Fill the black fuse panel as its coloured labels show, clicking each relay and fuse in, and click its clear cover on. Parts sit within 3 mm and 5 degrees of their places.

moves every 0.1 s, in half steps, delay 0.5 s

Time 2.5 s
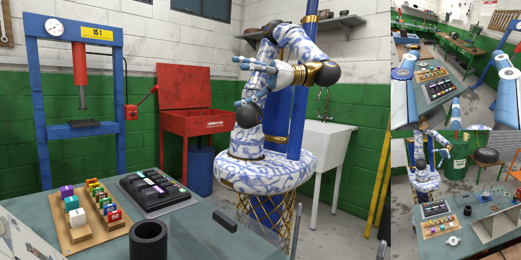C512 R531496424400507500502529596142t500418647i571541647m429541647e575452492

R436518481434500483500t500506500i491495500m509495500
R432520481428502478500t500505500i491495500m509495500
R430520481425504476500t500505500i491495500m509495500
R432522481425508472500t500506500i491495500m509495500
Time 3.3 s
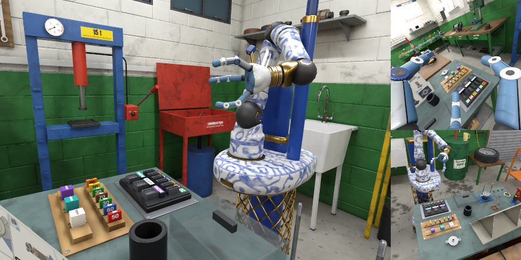C512 R511502418402518491511586550104t500437647i551529647m449529647e578453495

R442522482431524469500t500508500i489494500m511494500
R442522484432526467500t500509500i489494500m511494500
R441522486432528467500t500512499i490495499m510495499
R443524486433532469500t500512499i495497499m505497499
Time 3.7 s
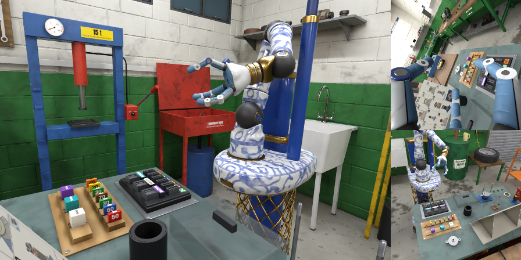C512 R497507414406533488533594499081t500446647i540523647m460523647e576452493

R446524485435534469500t500512500i496498500m504498500
R447524487437534470500t500502500i498499500m502499500
R447522489438536468500t500509497i484491494m516491494
R447524489438538468500t500502500i499500500m501500500
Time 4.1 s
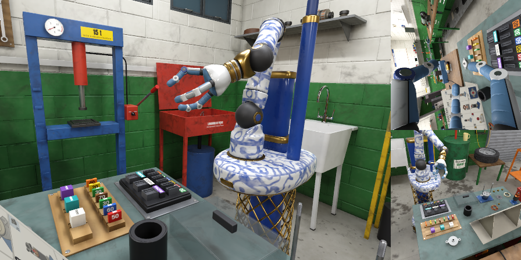C512 R485512411413548485548571449055t500457647i528516647m472516647e570451488

R447526489440538468500t500504501i502501501
R449526489441540470500t500501502
R451526489442542468500i504502501m496502501
R451526489442542468500
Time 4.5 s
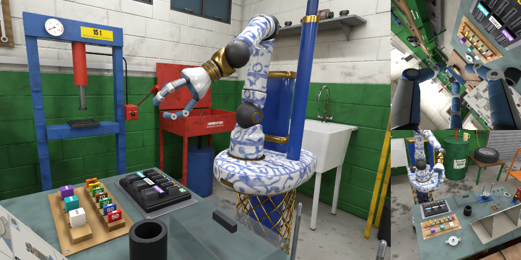C512 R473517408421558481541527413040t500467646i522513646m478513646e561450484

R451526489444544468500t500501500
R451528491444544468500
R453530490446544467500
R453530492446546467500
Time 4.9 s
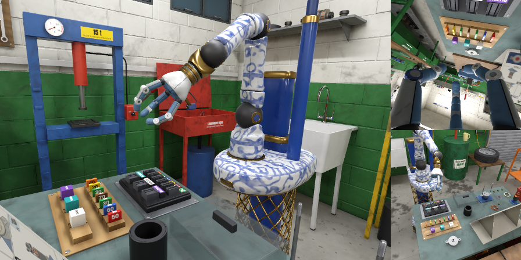C512 R462523406429566475514479403039t500471647i523514647m477514647e551450481

R453532490446548467500
R453532490448548467500
R451534491450548467500
R451534491450550467500e442520492
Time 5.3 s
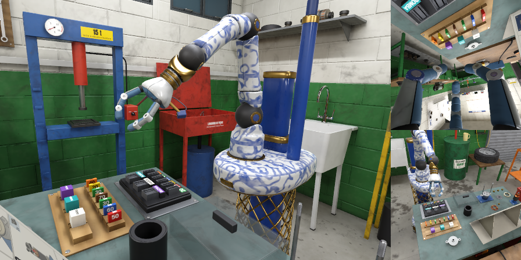C512 R452529403437570468475442422040t500472647i524514647m476514647e541451478

R451538491450550467500e445522491
R449544491450552467500
R449552489452552467500
R447564489454552470500
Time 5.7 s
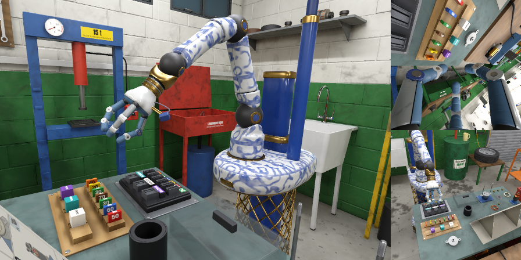C512 R442536401442572462438430463040t500472647i524514647m476514647e530454475

R449576491457550474500
R465578493472536484500
R480570497485518492500
R494546499494506497500
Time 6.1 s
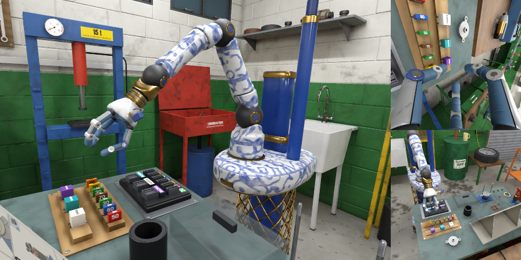C512 R431545399444571457418444515040t500472647i524514647m476514647e518459472

R498524502
R502508500
R502504500
R500502500
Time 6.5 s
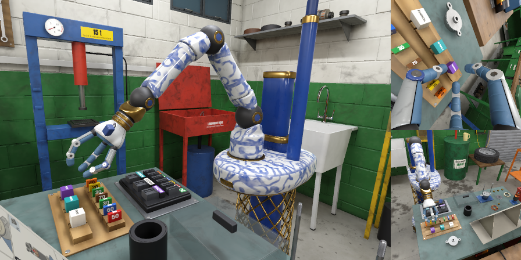C512 R422561398442568455420463547040t500472647i524514647m476514647e509467463

hold
hold
hold
R490502497
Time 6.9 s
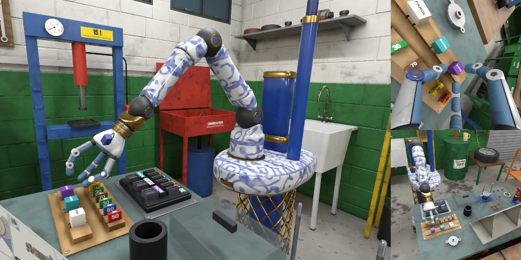C512 R422565398442568455420464548040t500472647i524514647m476514647e508468461

R479504493
R469508490
R465508489
R471518490500500502500
R481524493t500503500i498498500m502499500
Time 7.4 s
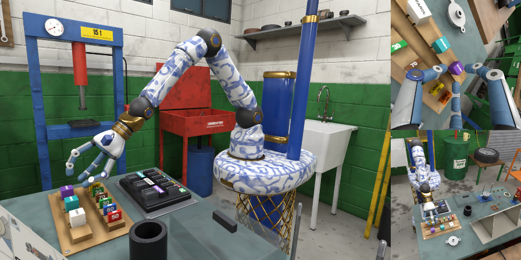C512 R421565397442568455420464548040t500472647i524514647m476514647e508469461

R490524497t500506500i496497500m504497500
R496518499i496497500
R500510500t500503500i495498500m504497500
Rt500500499i495498500m502499500
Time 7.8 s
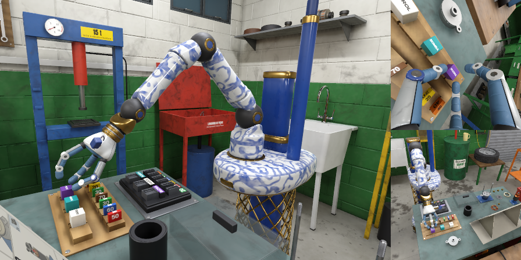C512 R415567396442568455420464548040t500472647i524514647m476514647e502474460

Ri495498500m500500499
Ri495497500m499500500
Ri495497500
Ri495497500
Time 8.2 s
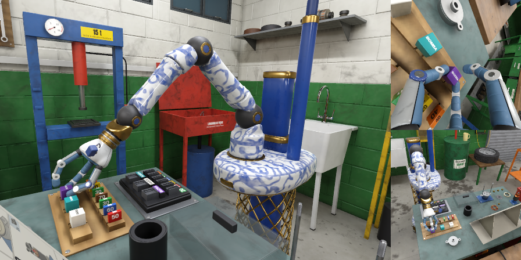C512 R414571395442568455420463548031t500477647i520511647m479512647e501476458

Ri495497500
R500502502i499499499
Rt500508497i490494494m511494495
Rt500515494i482489488m519489490
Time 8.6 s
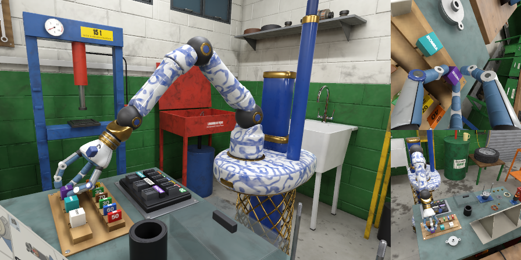C512 R414571395442568455420463548028t500476646i515509647m479513647e501476458

Rt500522489i473485480m527484483
Rt500524488i472484478m528483481
Rt500525487i473484478m529482480
Ri474485479
R500498500
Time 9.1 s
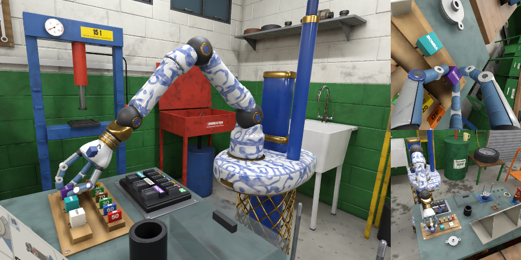C512 R414571395442568455420463548024t500477646i512507646m481512646e500476458

R500484500i475485480m528481480
R504466501
R522446503t500522488i478487483m525482482
R546438502t500520490i481489486m523483485
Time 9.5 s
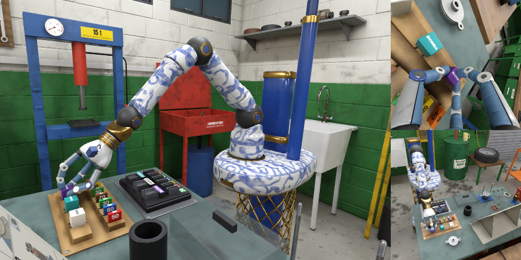C512 R414571395442568455420463548019t500478646i509505644m482511645e501476458

R572450501498500502500t500517492i484490489m519485488
R590468504497500504500t500520490i481489487m522483485
R598484505497502506500t500522488i479487484m525481482
R600492505495502505500t500525486i476485480m528479479
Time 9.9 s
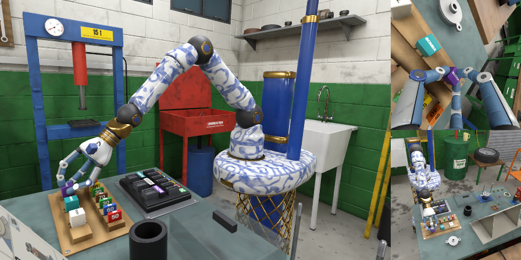C512 R414567395442568455420463548019t500478646i508505644m482511645e504472460

R602496503495500505500
R602498505497500506500i476486481
R602500505497500504500m527479479
R598502505
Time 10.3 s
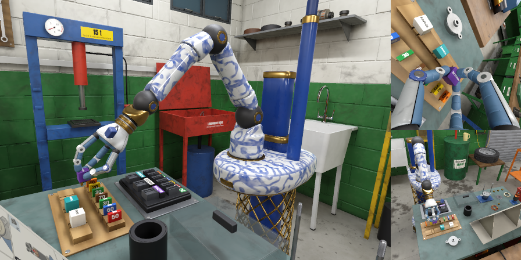C512 R430558396441566454421462548019t500478645i508505645m482511646e520462458

R584508505500502502500
R566512503
R538514499t500522488i479487484m525480481
R514512500t500517492i485490490m519482487
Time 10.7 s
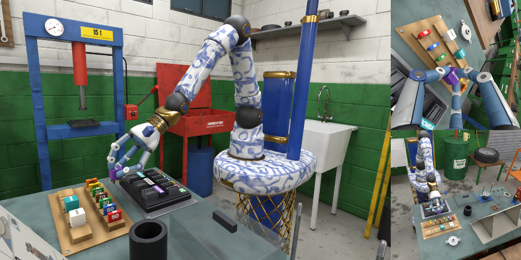C512 R452557396438562452422461549019t500479645i508505644m482511645e537457457

R502508500
R498504500
Rm519483487e503502494
hold
